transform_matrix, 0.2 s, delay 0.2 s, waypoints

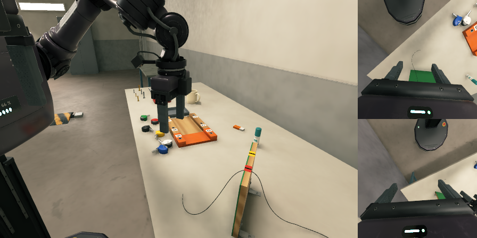R 370 -247 1238, 0 0 -100, 0 100 0, 110. L 524 25 1106, 0 0 -100, 36 93 0, 77. Camera 581 -404 1312, -9 90 -42, 100 9 -1
right matrix: -1.000 0.000 -0.002 0.370 0.000 1.000 0.002 -0.247 0.002 0.002 -1.000 1.238; gripper: 0.110
left matrix: -0.934 0.357 -0.003 0.524 0.357 0.934 0.001 0.025 0.004 0.000 -1.000 1.106; gripper: 0.077

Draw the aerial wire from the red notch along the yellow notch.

right matrix: -1.000 -0.003 -0.002 0.369 -0.003 1.000 0.002 -0.248 0.002 0.002 -1.000 1.238
left matrix: -0.581 0.814 0.003 0.542 0.814 0.581 -0.001 0.014 -0.003 0.002 -1.000 0.969; gripper: 0.048
